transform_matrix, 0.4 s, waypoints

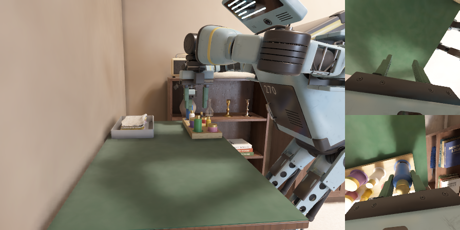R 432 -398 99, 0 1 -100, 0 -100 -1, 43. L 498 153 213, 0 -1 -100, -99 -10 0, 55. Base. Camera 643 916 338, -8 -98 -21, -100 8 0
right matrix: 1.000 0.001 0.001 0.432 0.001 -1.000 0.011 -0.398 0.001 -0.011 -1.000 0.099; gripper: 0.043
left matrix: 0.101 -0.995 -0.003 0.498 -0.995 -0.101 -0.005 0.153 0.005 0.003 -1.000 0.213; gripper: 0.055
base: 0.000 0.000 0.000

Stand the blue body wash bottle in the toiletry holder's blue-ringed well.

right matrix: 1.000 0.002 0.001 0.433 0.002 -1.000 0.011 -0.397 0.001 -0.011 -1.000 0.094; gripper: 0.040
left matrix: 0.101 -0.995 -0.003 0.498 -0.995 -0.101 -0.005 0.153 0.005 0.003 -1.000 0.212
